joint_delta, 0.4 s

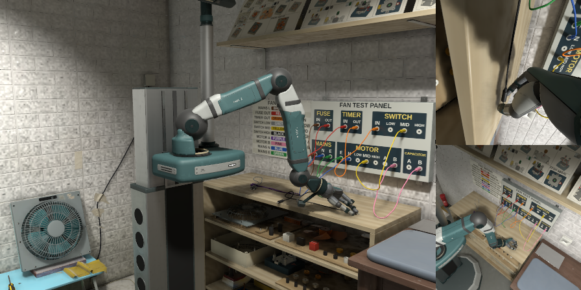R joints -54 58 114 -55 -67, 425 462 12, 80 16 -57, -20 98 0, 12, tips 15 27 124, 15 67 126, 6 43 73. Torso joints 660. Base. Camera 1157 -831 457, -75 65 -14, 66 75 -1

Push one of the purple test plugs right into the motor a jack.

R492415557558536501t500500500i500500500m500501501 B500500500
